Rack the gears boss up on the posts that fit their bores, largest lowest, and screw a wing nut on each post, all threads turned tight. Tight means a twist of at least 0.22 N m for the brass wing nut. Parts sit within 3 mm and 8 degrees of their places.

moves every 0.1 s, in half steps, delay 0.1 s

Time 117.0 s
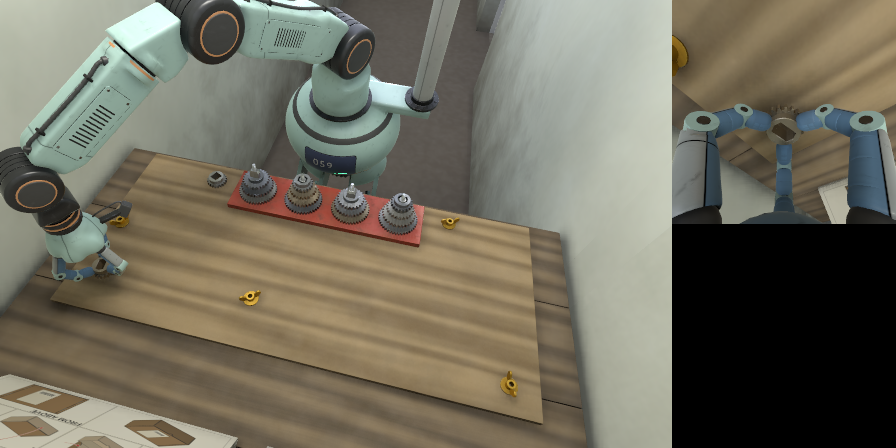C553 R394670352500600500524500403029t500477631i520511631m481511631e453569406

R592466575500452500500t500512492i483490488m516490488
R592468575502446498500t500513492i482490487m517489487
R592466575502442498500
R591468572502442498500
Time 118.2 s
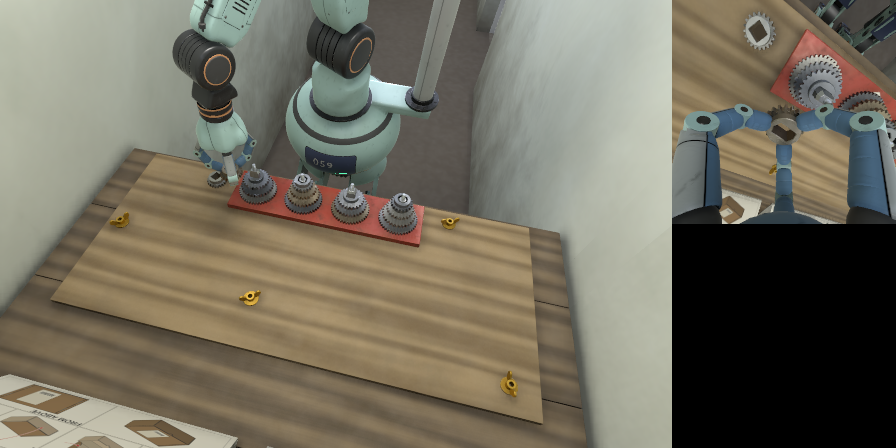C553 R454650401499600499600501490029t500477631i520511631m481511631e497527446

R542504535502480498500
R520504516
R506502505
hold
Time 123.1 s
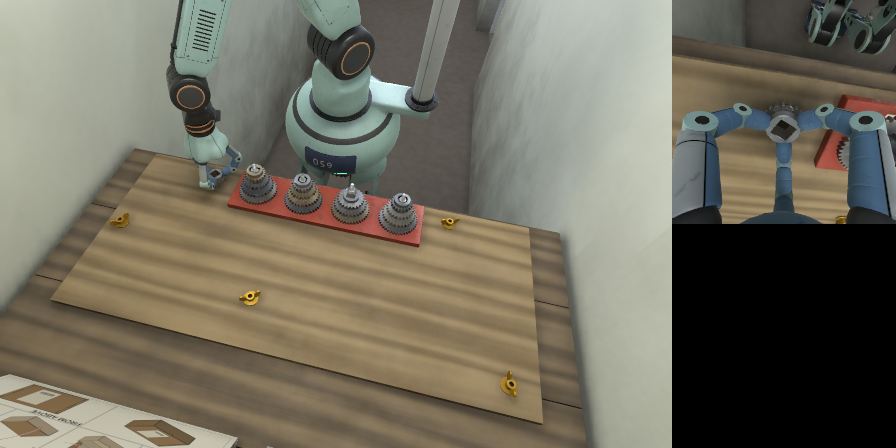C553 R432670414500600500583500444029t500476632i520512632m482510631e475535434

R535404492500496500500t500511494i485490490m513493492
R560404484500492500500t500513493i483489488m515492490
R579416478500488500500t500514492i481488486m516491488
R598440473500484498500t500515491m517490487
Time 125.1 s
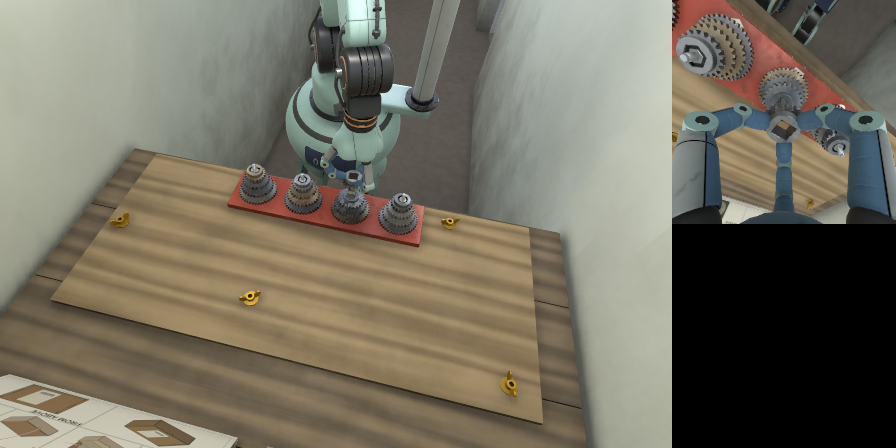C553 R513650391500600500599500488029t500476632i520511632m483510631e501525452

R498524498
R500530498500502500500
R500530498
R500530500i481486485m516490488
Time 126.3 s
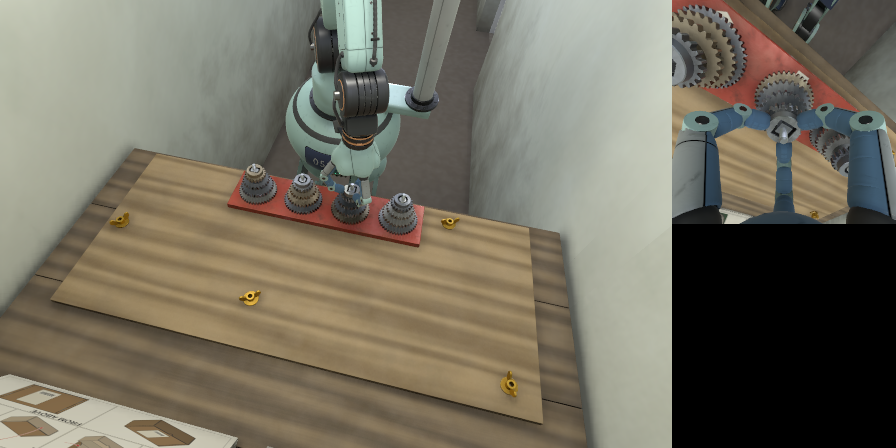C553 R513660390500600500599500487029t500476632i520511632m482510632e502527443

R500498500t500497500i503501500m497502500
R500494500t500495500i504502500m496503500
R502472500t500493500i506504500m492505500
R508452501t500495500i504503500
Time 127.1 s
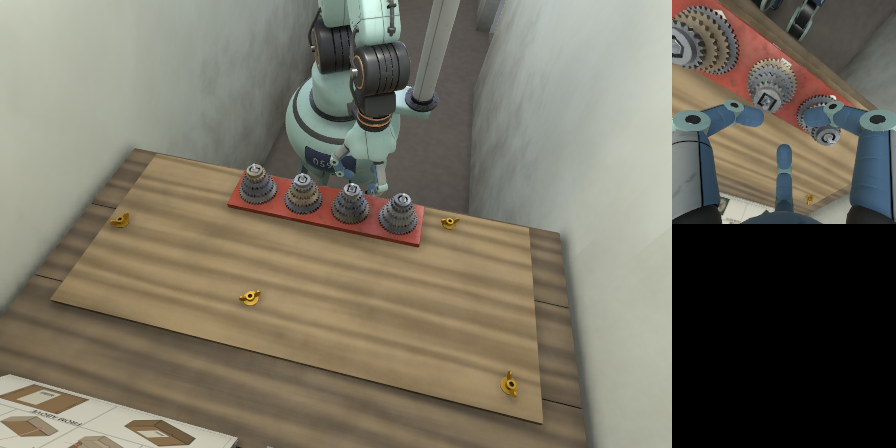C553 R527647389499600499598501481046t500469632i527515632m473516632e501526450

R627498482502518498500
R631506482500520498500
R625524484500518498500
R616548487500516496500
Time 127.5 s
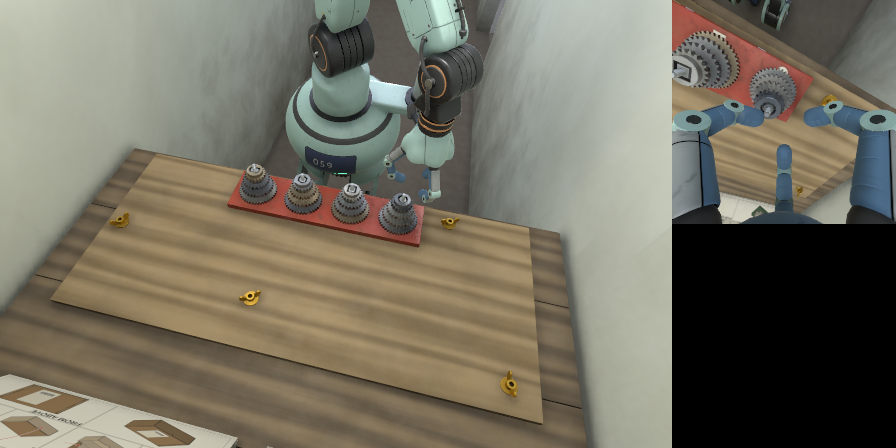C553 R551649385499600500595501469046t500469632i527515632m473516632e510529437

R602574487500512496500
R580586489500508498500
R549580493
R523560496498502498500
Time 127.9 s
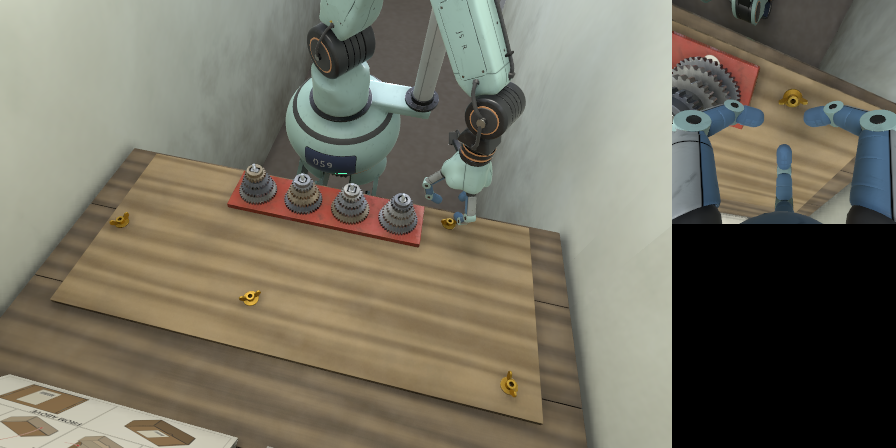C553 R568666383499600501593501463046t500469632i527515632m473516632e525537423

R506534501
R500512500
hold
hold
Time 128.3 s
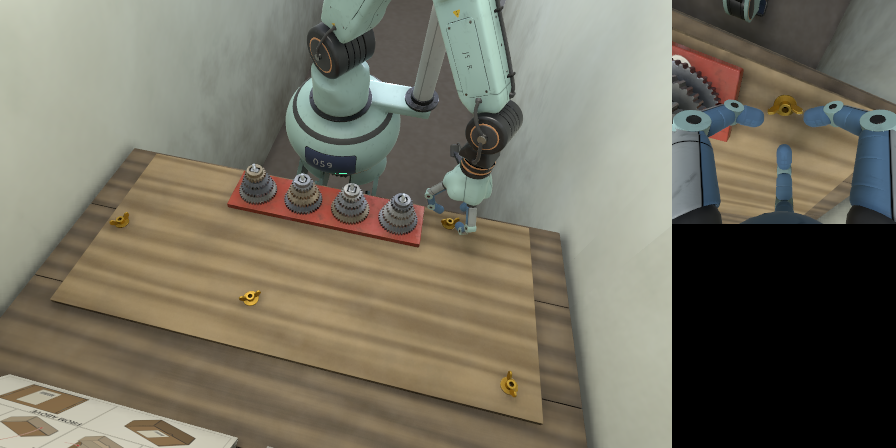C553 R569670383500600500593500463046t500469632i527515632m473516632e528539421

R502516502
R504532504500498498500t500504500i496498500m504498500
R504544504
R502544502m504498500
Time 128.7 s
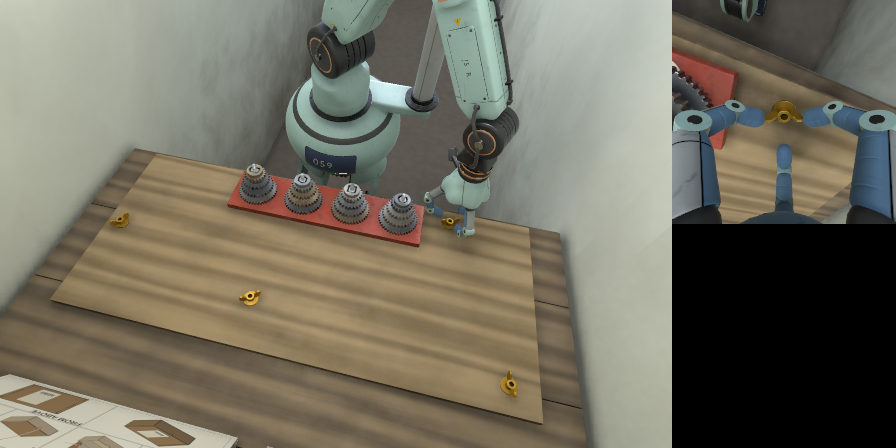C553 R570676384500600500593500464041t500472632i525514632m475515632e530542418

R500530500t500505500i496498500m504497500
Ri496498501
Rm503497501
Rt500503500i496498500m504498500
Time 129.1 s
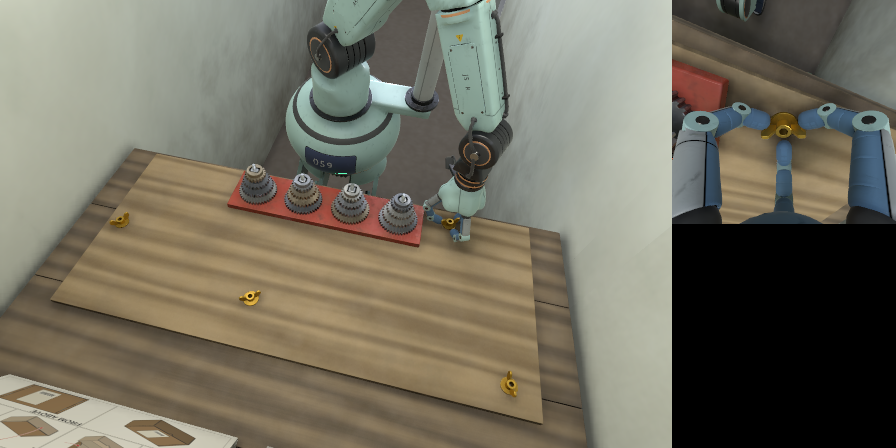C553 R570679384501600500593499463031t500476632i521512633m480512633e532544416

Ri496497500m504498500
Rt500503500i495497500m504498500
Rt500503500m504498500
Rt500503500i496498500m502499500
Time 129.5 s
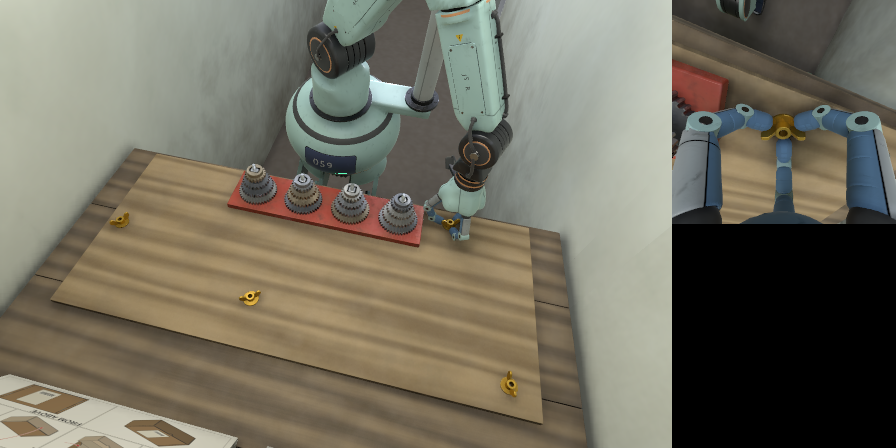C553 R570679384501600500593499463024t500479633i517510633m483510633e532544416

Rt500501499i497499498m503498498
Rt500502498i495497496m505497496
R500498500m505497497
R498478500
R492452501500504500500t500503498
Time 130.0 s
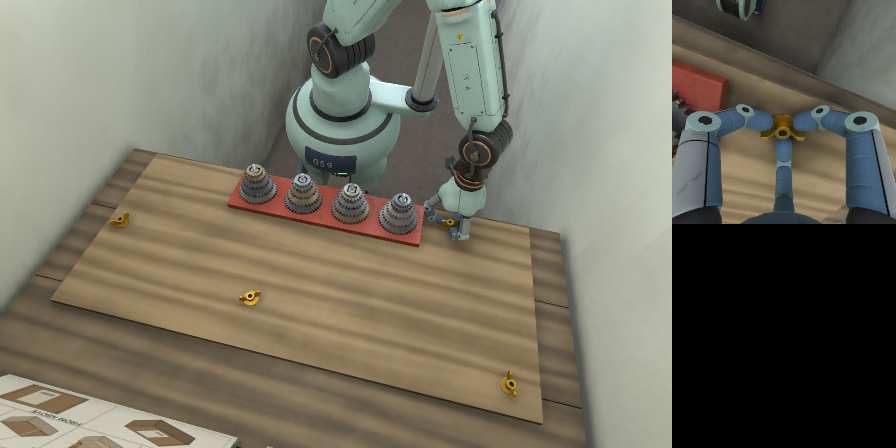C553 R570679384501600500593500463024t500478632i517509632m483509632e531543417

R474424501500512500500t500504498i494497497m506497497
R456404501500520500500i493497496m507497496
R437402503500534500500t500505498i493496496m507496496
R423410502502548502500t500506497i492495495m508496495
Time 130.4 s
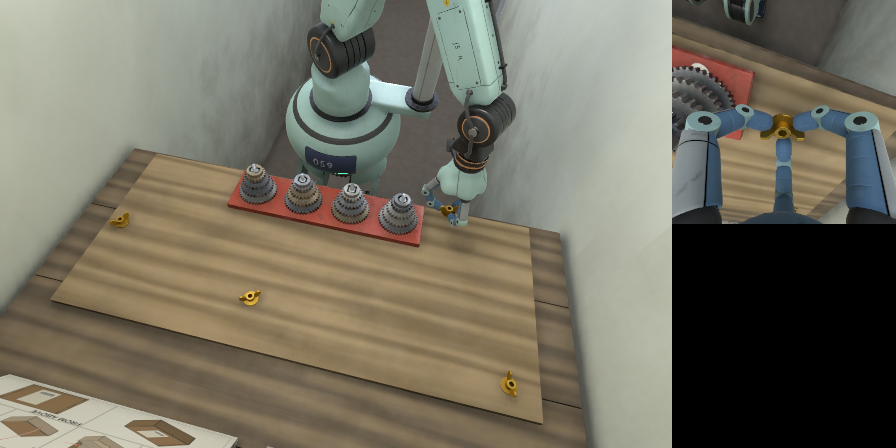C553 R563661384501600499588499453024t500478632i517509632m483509633e518533429

R413436503502556502500i491495495
R407460500502558500500t500507496i491495494m509495494
R421486501502546500500i490494493m510494493
R446504500500530502500
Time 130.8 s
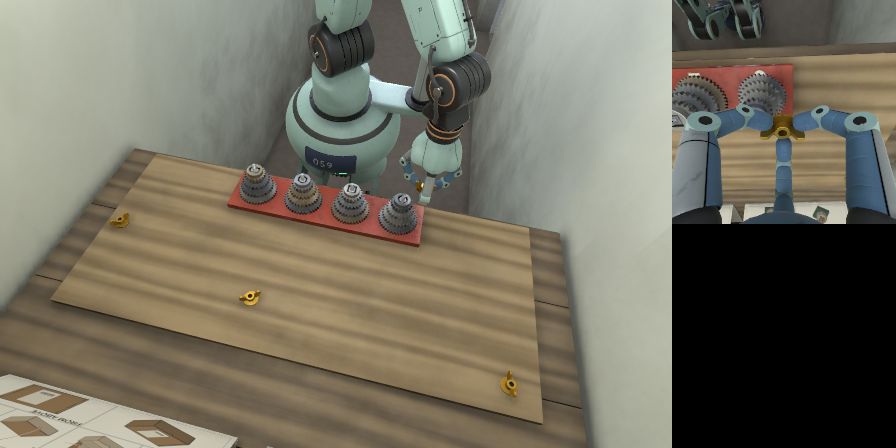C553 R542649385501600500561499421024t500478632i517510632m483509633e507528440

R476508499500514502500t500508495i489493492m512494492
hold
Rt500509494i487492491m513493491
R500500500
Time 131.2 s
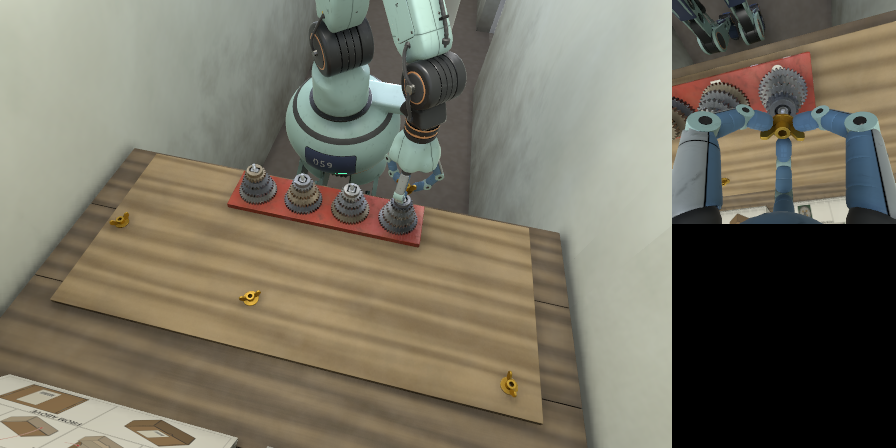C553 R539650384501600500556500417024t500479632i517510632m483509633e506528441

R498502500
R498512500
R498520498
R500518496
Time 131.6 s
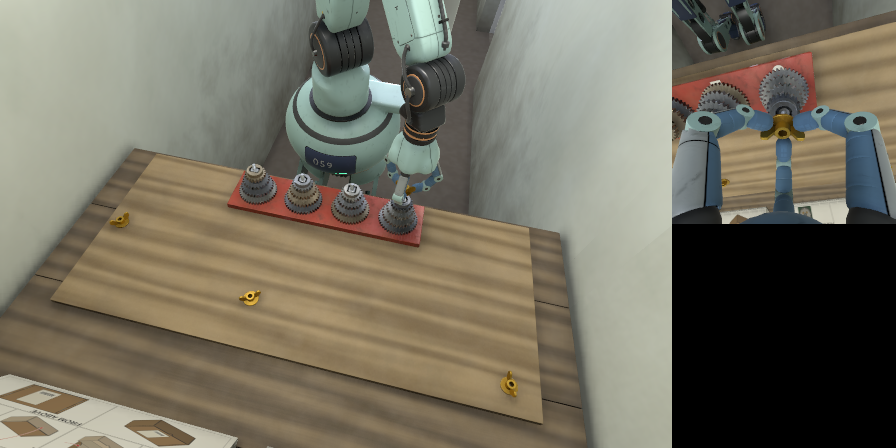C553 R539653384500600500556500417024t500479632i517510632m483509633e507528439

R502512498
R504508500
R504504502
R500500502
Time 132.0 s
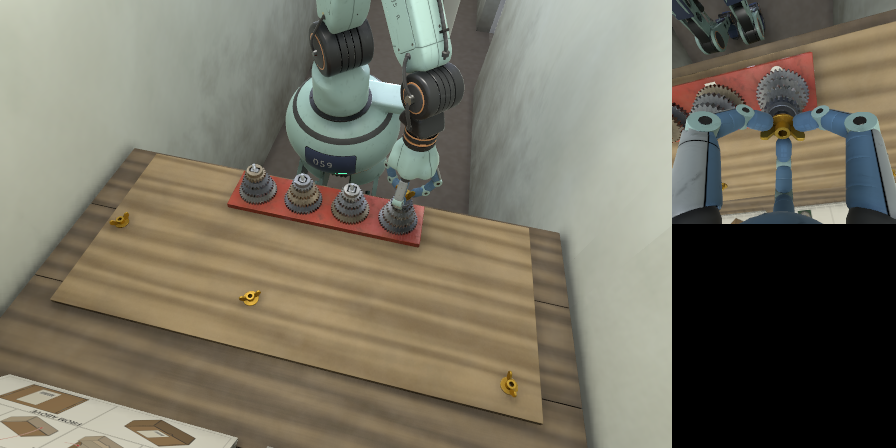C553 R540654384500600500556500417024t500478632i517510632m483509633e508529437

R498500502
hold
R498502500
R498504498
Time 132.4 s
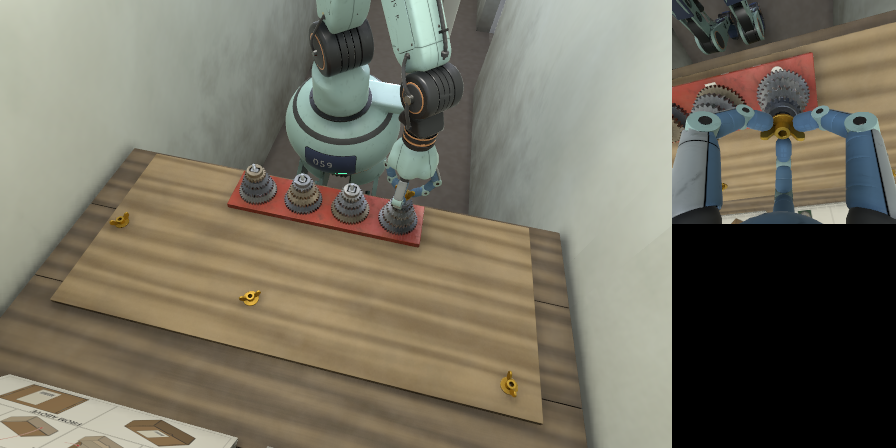C553 R539655384500600500556500417024t500479632i517510632m483509633e508529437

R500508500
R502510500
R500510500
R500506500
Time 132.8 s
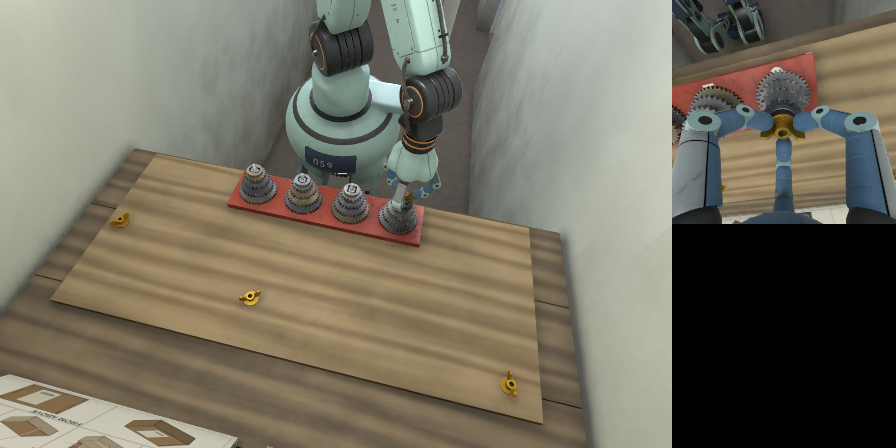C553 R539656384500600500556500417024t500478632i517509633m483509632e508529436

hold
hold
R498504500500546500500
R498504500500592500500
R498502498502612500500
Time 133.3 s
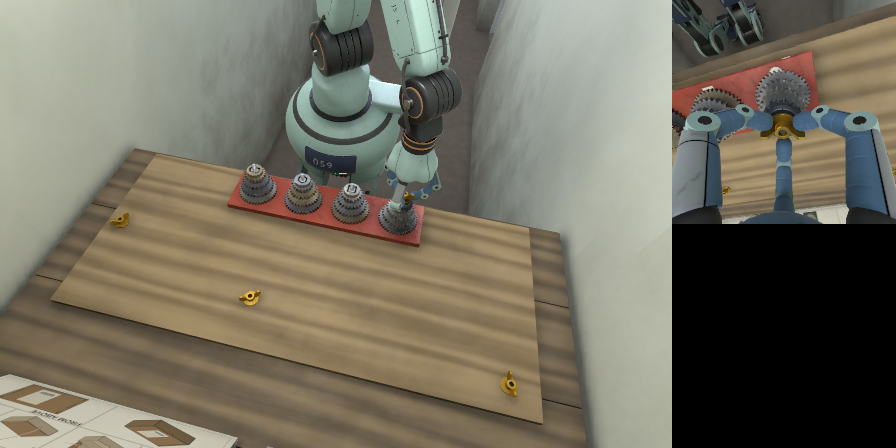C553 R539656384500600499536499407024t500478632i517509633m484510632e508529436

R498502498502606498500
R498502498500568500500
R498502498500526500500
hold
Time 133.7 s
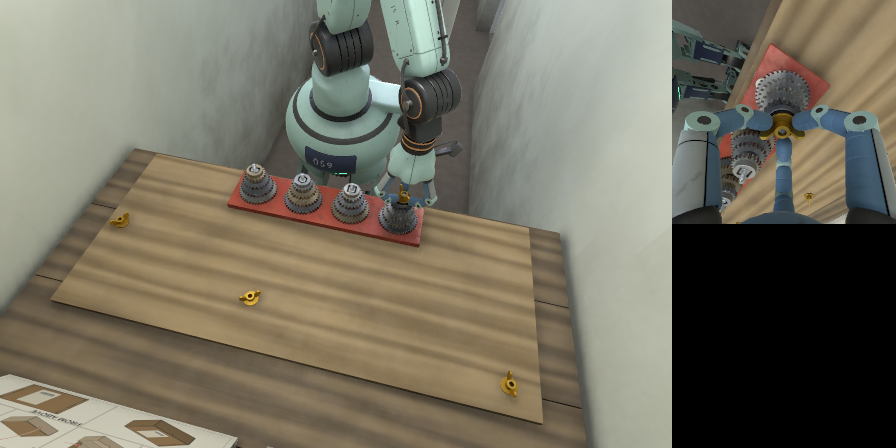C553 R539656384500600500477500403024t500478632i517509633m484509632e508529436

hold
Rt500508496i490494493m509495494
R500500498t500503499i496498498m503498498
R500496498t500499500i501501500m499501500
R500492498t500497500i503502500m497502500
R498486496t500494500i505503500m495503500
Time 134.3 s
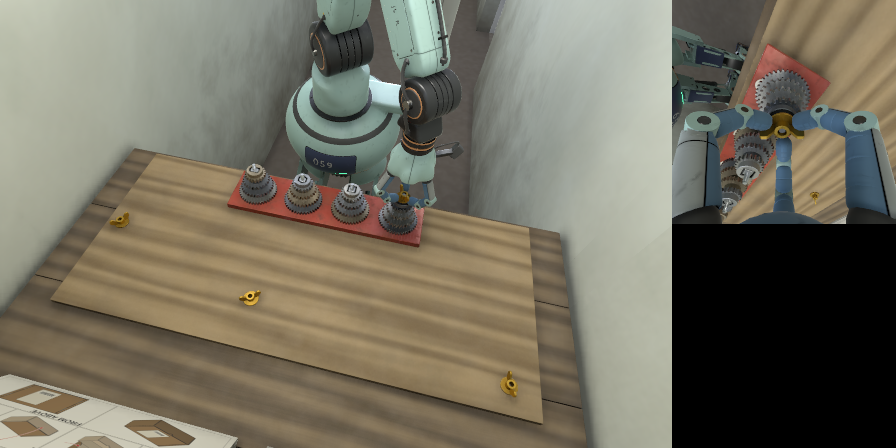C553 R539656384500600500476500403025t500477633i518508633m484509632e508529436

R495482493t500488503i517511506m485509507
R497482488t500485511i520513514m480512515
R502484482t500485513m483510513
R506490479i508505507
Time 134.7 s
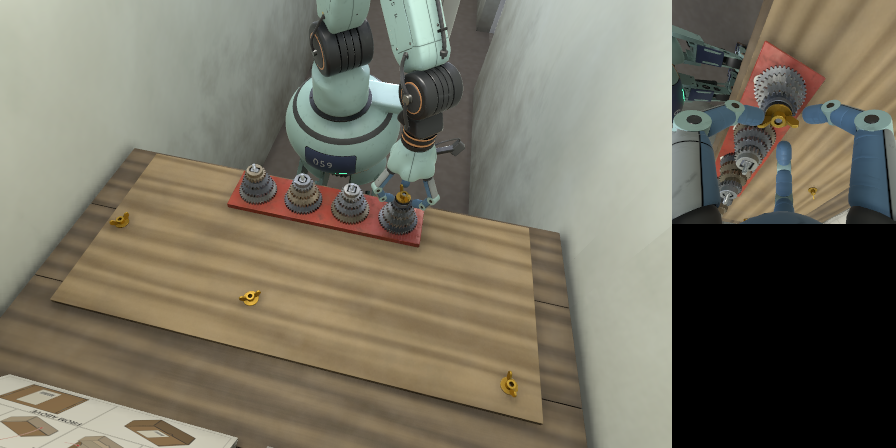C553 R538652382500600500476500403061t500463640i535519642m467519643e507529437

R509496475
R513498471
R514500467
R502500460t500498500
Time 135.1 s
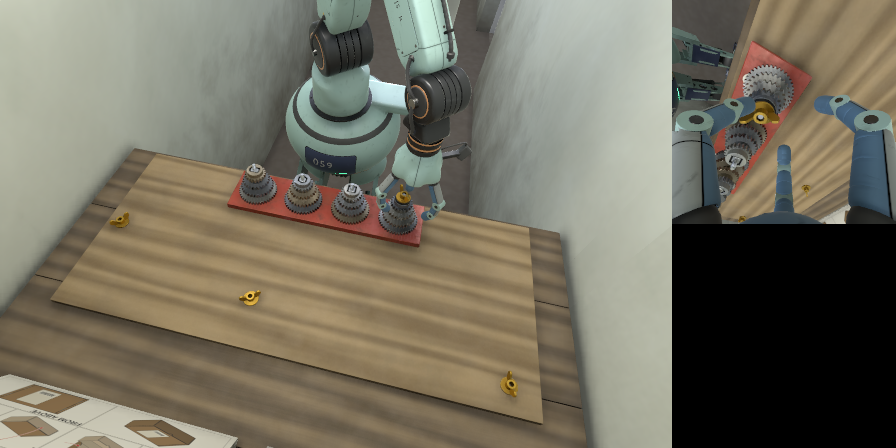C553 R541651376500600500476500403073t500456646i539522646m461523646e509530433

R486500458
R467500470t500499500
R455502489
R454502513
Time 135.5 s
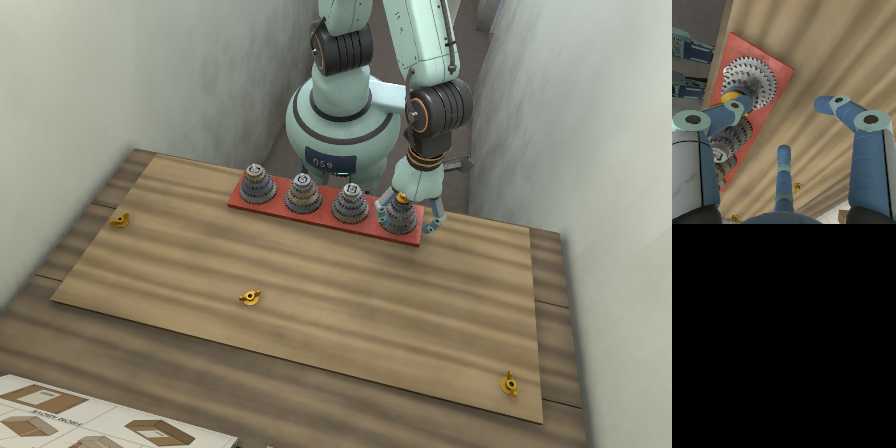C553 R537651369500600501476501403075t500453647i539522646m461523646e509532430

R464502534t500502500
R489500547
R513500546
R535502532t500497500
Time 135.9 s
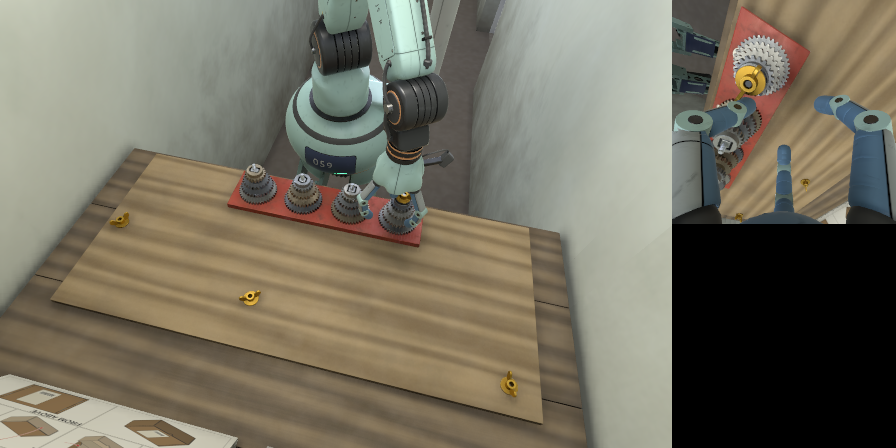C553 R532651376500600500476500403072t500458646i539522646m461523646e506529436

R545502511
R544500485t500496500
R532500465
R509500455t500498500
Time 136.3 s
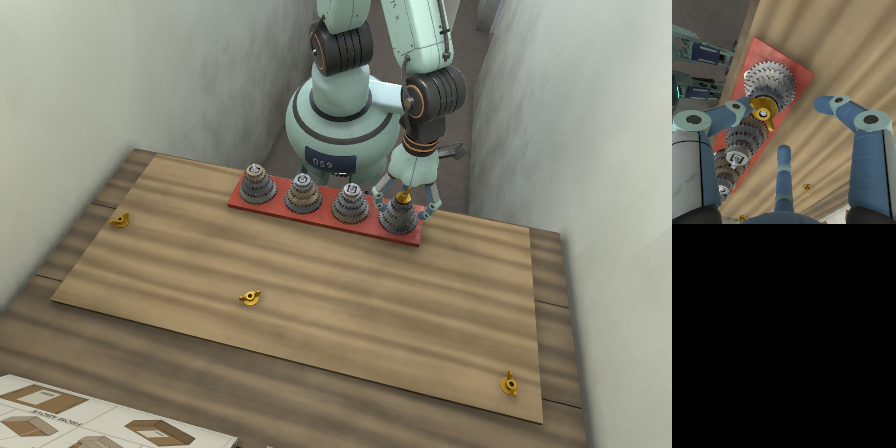C553 R541652375500600500476500403076t500453646i539522646m461523646e509531433

R487500454t500501500
R465500470
R453500491t500506500
R452502517t500506500
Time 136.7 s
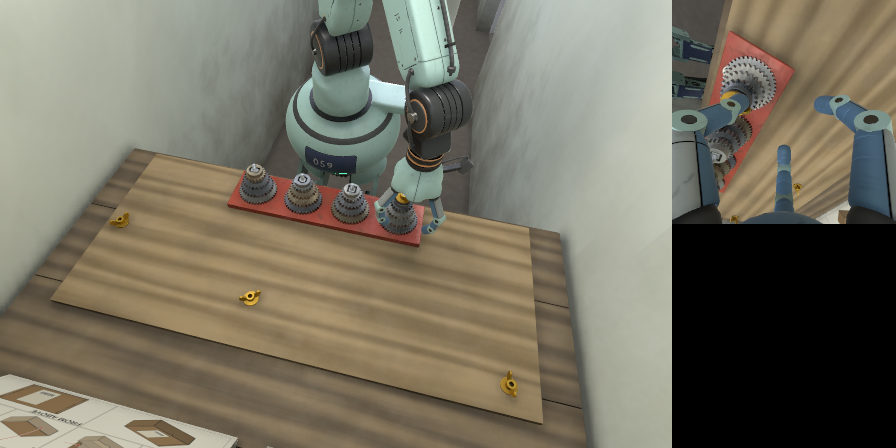C553 R535652369500600500475500403075t500453646i539522646m461523646e509532430

R466502538
R493500547
R515500546t500499501
R535502528t500497501
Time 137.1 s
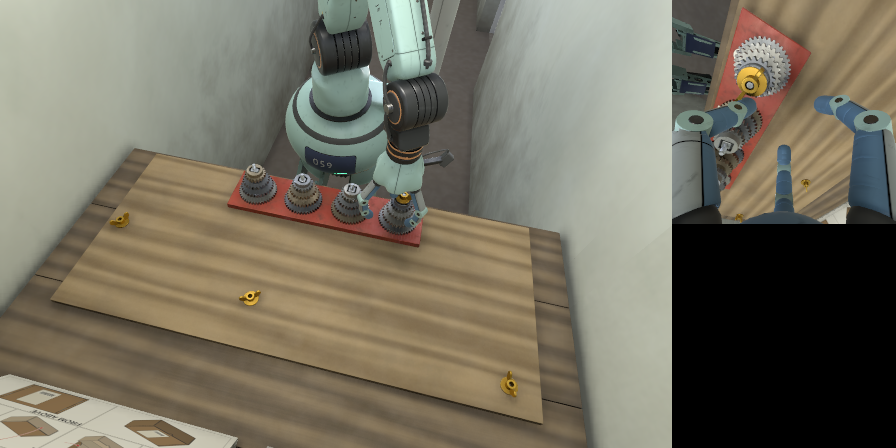C553 R532652376500600500475500403072t500458646i539522646m461523646e506529437

R546502507
R544500481t500496500
R530500461t500497500
R505500454
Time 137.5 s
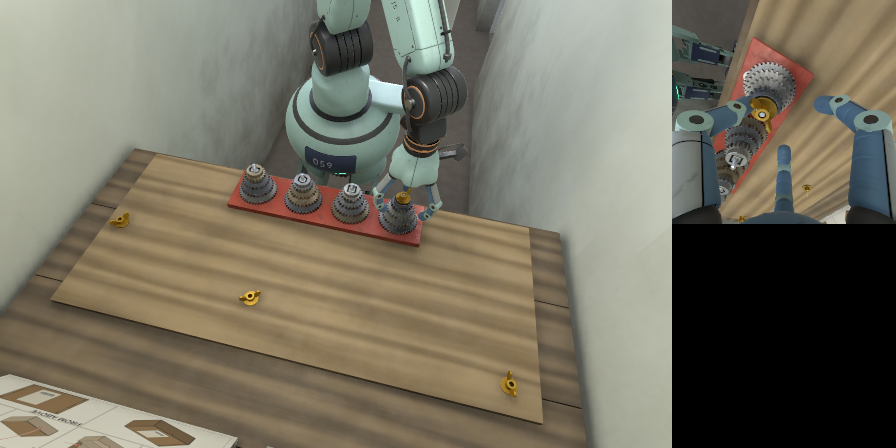C553 R541652375500600500476500403076t500453647i539522646m461523646e510531433

R483500456
R463500474
R452502495t500505499
R453502521t500505499
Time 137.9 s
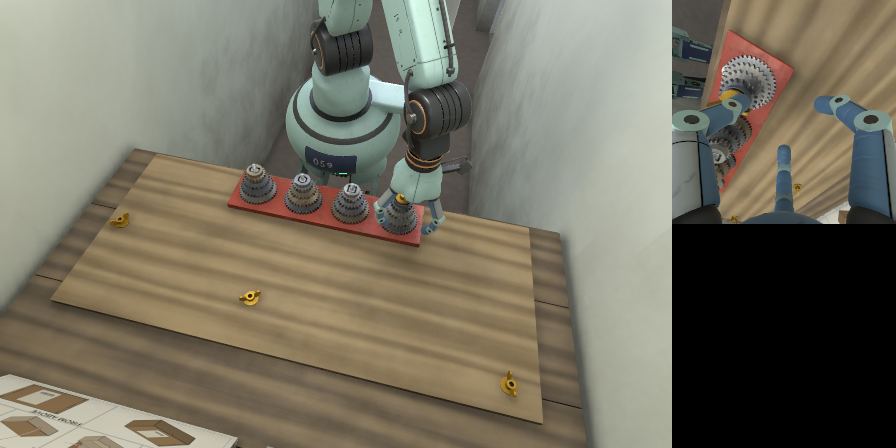C553 R536652369500600500475501403076t500452647i539522646m461523646e509532430

R469500541
R499500546498492500500
R523502543500486502500
R544502525500484502500
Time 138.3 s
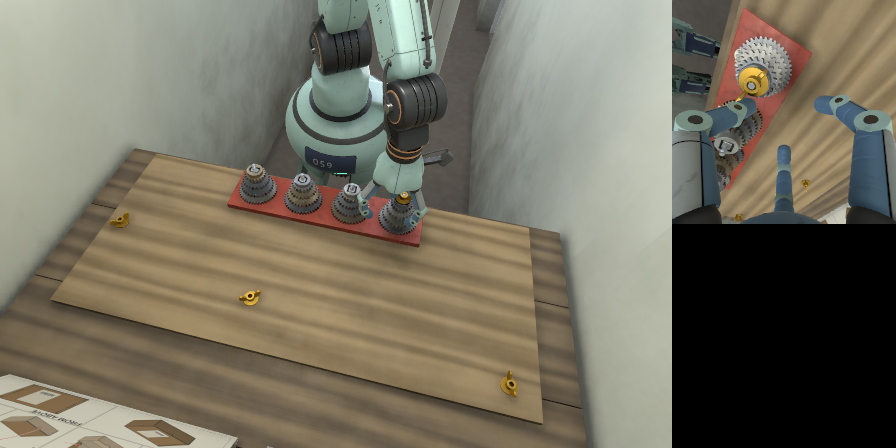C553 R532652377501600500479500402072t500458646i539522646m461523646e507529436

R554500502500484500500t500496501
R547500477500484498500
R533500459500484500500
R507500453500484500500
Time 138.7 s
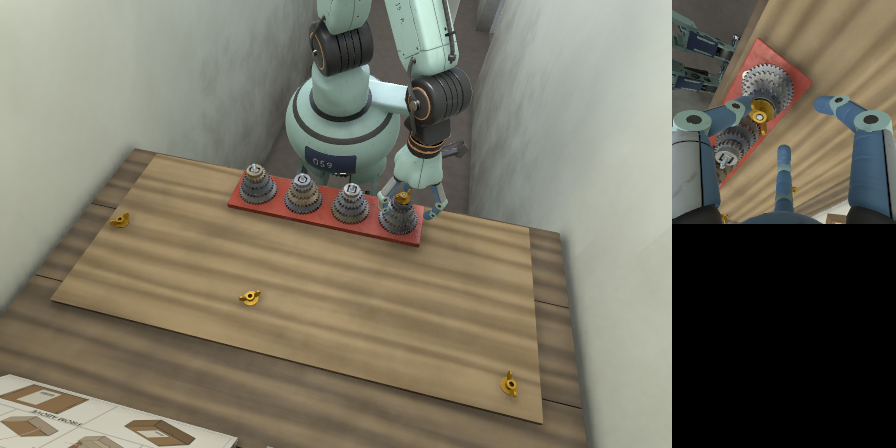C553 R542652376500600500491500400075t500453647i539522646m461523646e510531432

R485500456500486500500
R466500476500486500500
R456500499500484500500t500505499
R463502524500482500500
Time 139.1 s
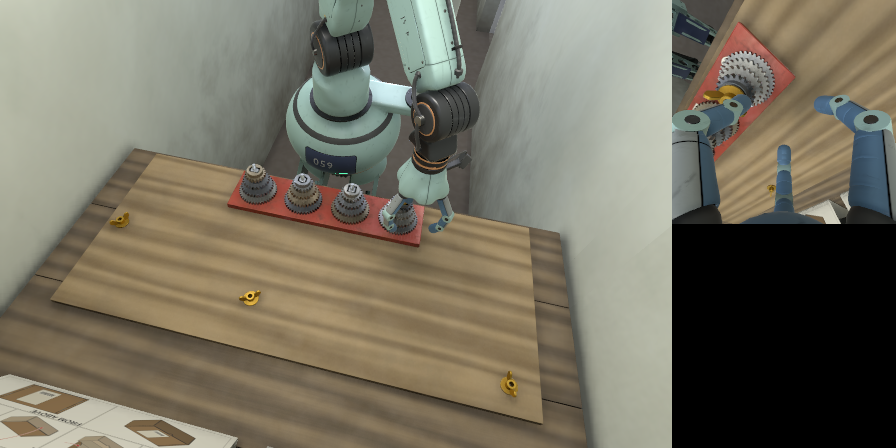C553 R539652369500600500502500400075t500454647i539522646m461523646e510532430

R479502542500482500500t500501500
R505502549500484500500
R528500541500484500500
R546500523500484500500t500496500
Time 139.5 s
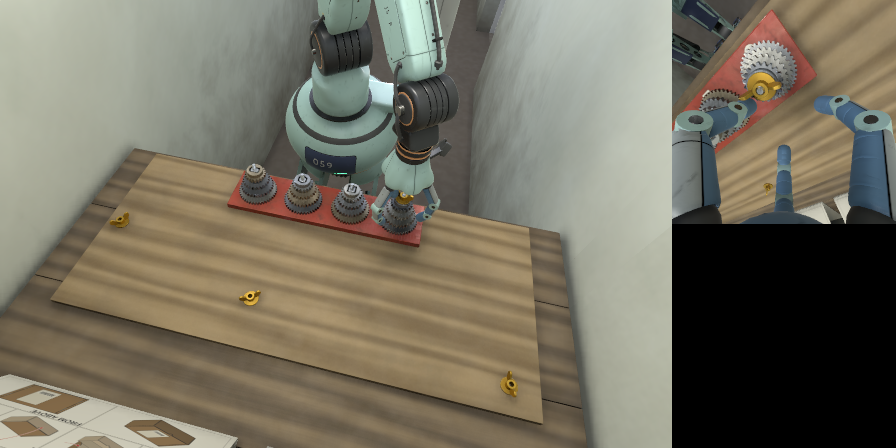C553 R536653377500600500514500401072t500458646i539522646m461523646e508530435

R554500502500484500500t500496500
R546500481500484500500
R532500467500486500500
R514500463500486500500
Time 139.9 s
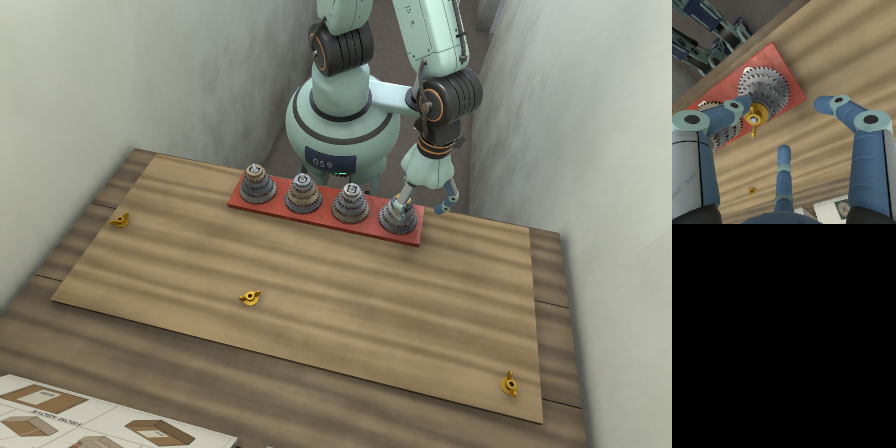C553 R546653376500600500527500404076t500452647i539522646m461523646e512531431

R500500468500488500500t500503500
R485500472500506498500t500504500
R473500475498526498500t500507500
R464500478498534500500t500510500
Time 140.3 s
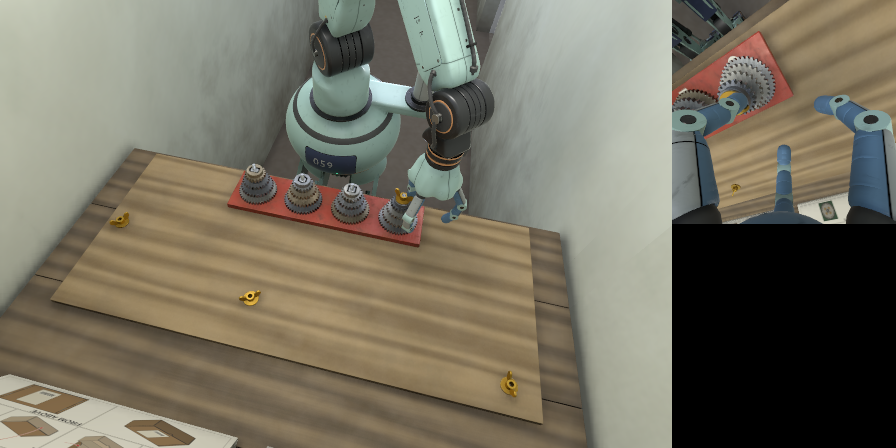C553 R546653370500600501526500403079t500448647i539522646m461523646e512533428

R461500486500534502500t500511500
R465500492500536502500t500509499
R466500496500536500500
R466500500500536500500
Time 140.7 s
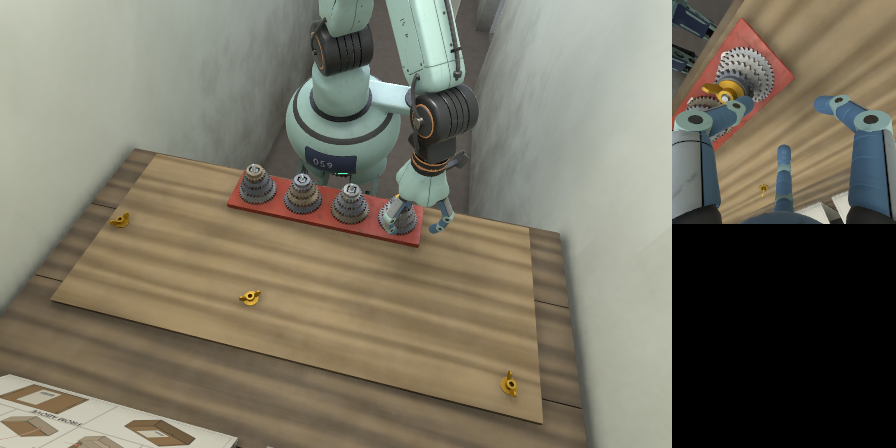C553 R540653368500600500498500400073t500457647i539522646m461523646e510532428

R465502504500534500500t500502500
R469502509500534502500t500499500
R471502509500534502500
R479502508500520500500t500497500
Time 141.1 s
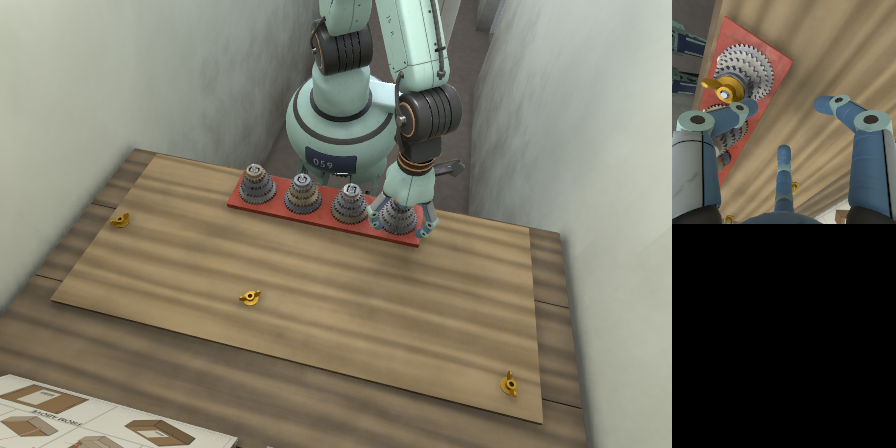C553 R534652368500600500468500405071t500460646i539522646m461523646e508532430

Rt500497501
Rt500496501
Rt500496501
R493502507t500495501
R503502506
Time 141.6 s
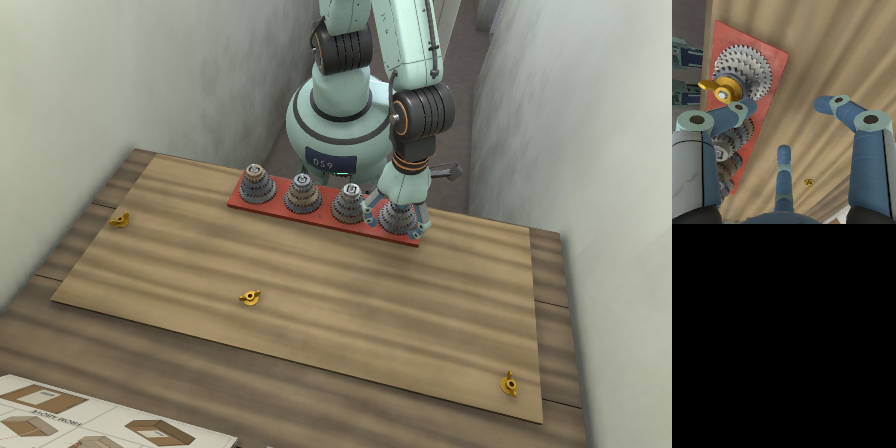C553 R533652368501600499464500407072t500458646i539522646m461523646e508532430

R512498503t500494500
R506486503t500493500
R493472505t500494500
R485466504t500500501
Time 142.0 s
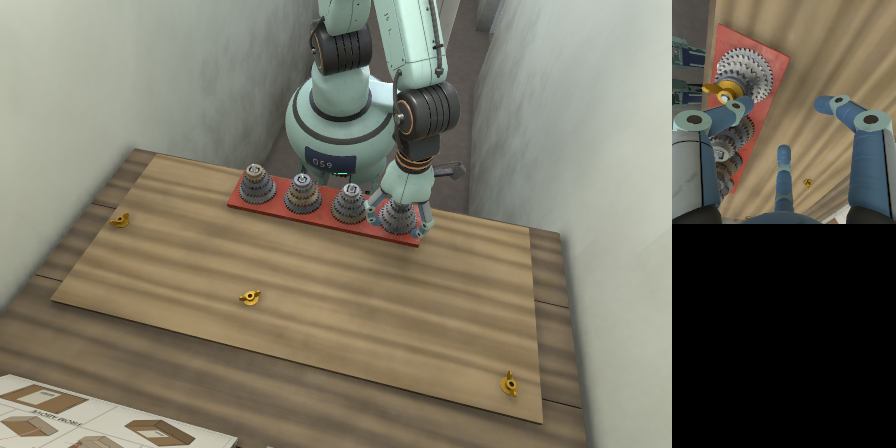C553 R534650368500600500466500406075t500453647i539522646m461523646e508531432

R485470504t500501500
R492482501
Rt500502499
hold
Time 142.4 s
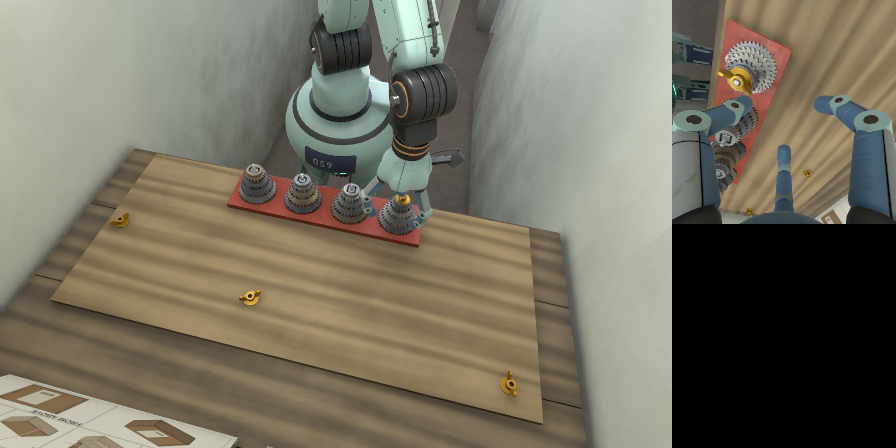C553 R532645369501600500466500406074t500454647i539522646m461523646e506530435

hold
hold
B500504500
B500510500
B499517499
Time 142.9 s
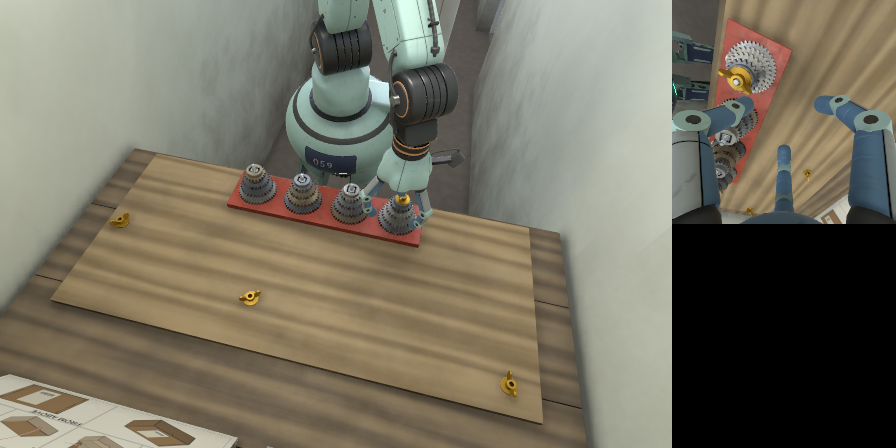C553 R533645369501600500466500406074t500455646i539522646m461523646e508530435

B499524499
B499529499
B499532499
B499533499
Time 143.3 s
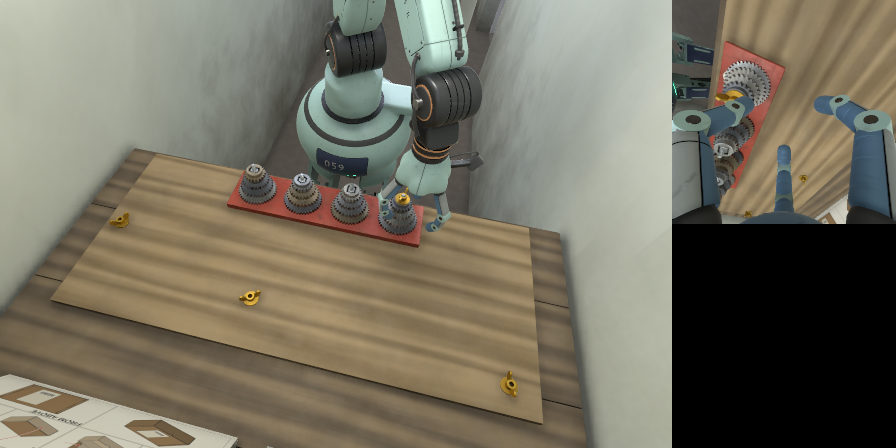C553 R543645366501600500466500406074t500455646i539522646m461523646e520530432

B499533500
B499531500
B499528499
B499524499
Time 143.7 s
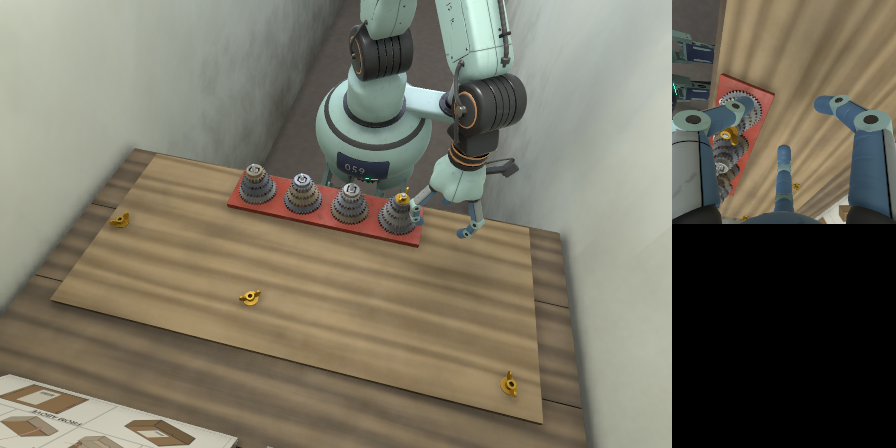C553 R557645363500600500466500406074t500455646i539522646m461523646e533530429

B499518499
B499511500
hold
hold
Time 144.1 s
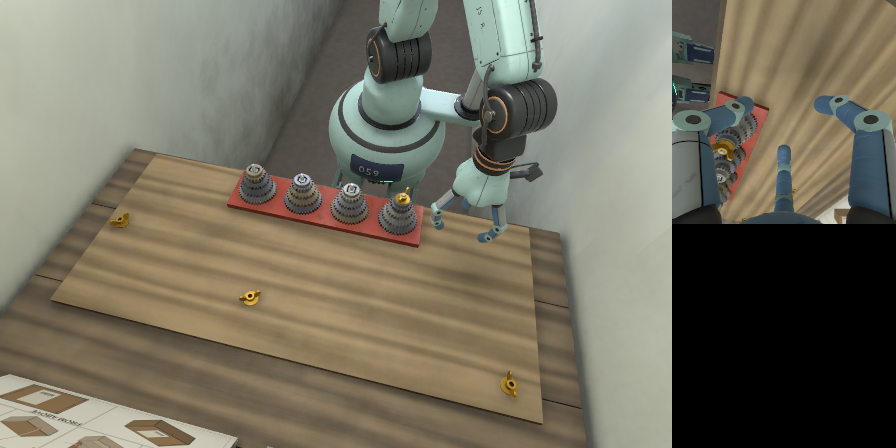C553 R564645362500600500465500406074t500455646i539522646m461523646e539530428

hold
hold
hold
R504494484t500506496i492496492m507496492
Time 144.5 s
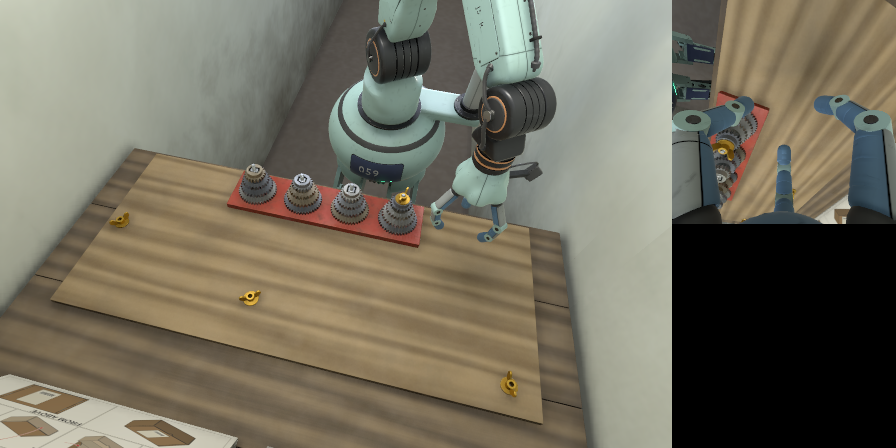C553 R563645362500600500465500406074t500455646i539522646m461523646e538530429

R510490463500502500500t500511491i488494486m511493486
R517506433500506502500t500512487i489494488m510494488
R523526410500510502500t500513493i493496498m507496498
R527540394500512500500t500498501i499499498m502499498
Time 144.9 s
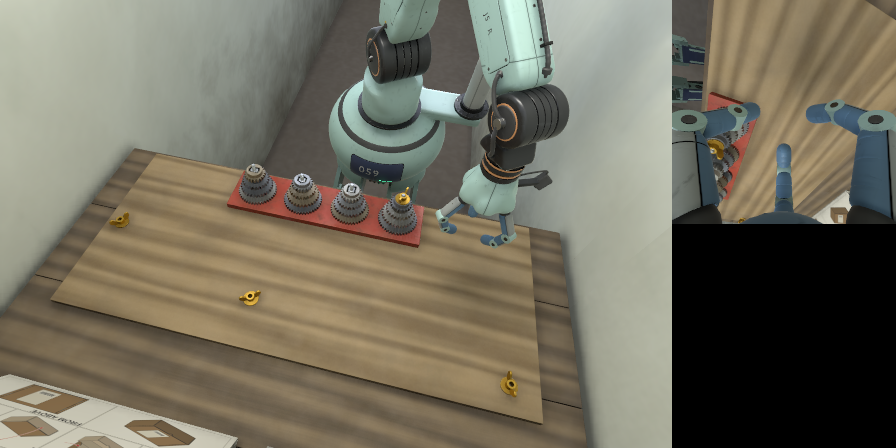C553 R567647349500600500462500408046t500469635i527516634m473516634e542535418

R528544388500512498500t500497500
R530544385498514500500t500497497
R530544386498514500500t500504495i497498497m503498497
R530546385498514500500t500503498i500501500m499500500
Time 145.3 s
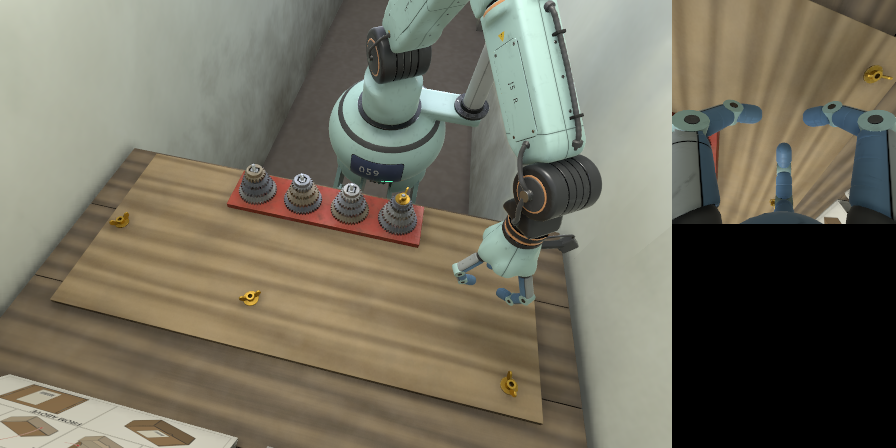C553 R572655328500600501454501411046t500467634i527515633m474515633e549550397

R530546385498512500500t500502499i501501500m499501500
R530544390496512500500
R527544398496510500500
R518540425498506500500
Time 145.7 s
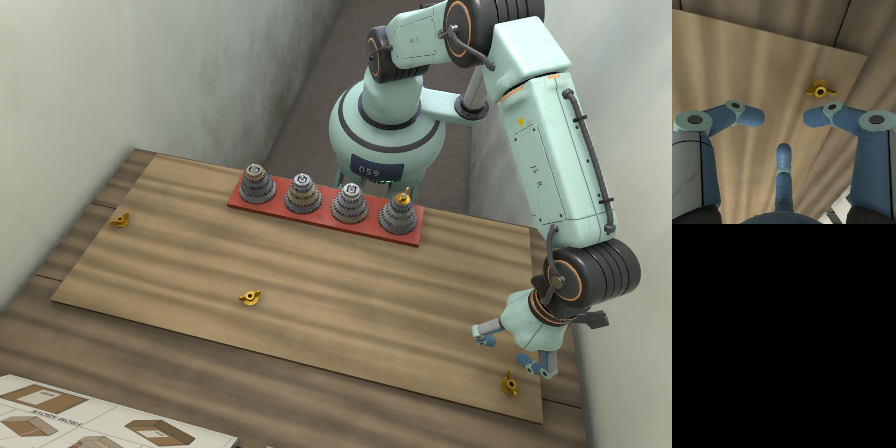C553 R579666302500600501445501416045t500469633i527516632m474515633e555573380

R511534453498504500500
R506518479
hold
hold
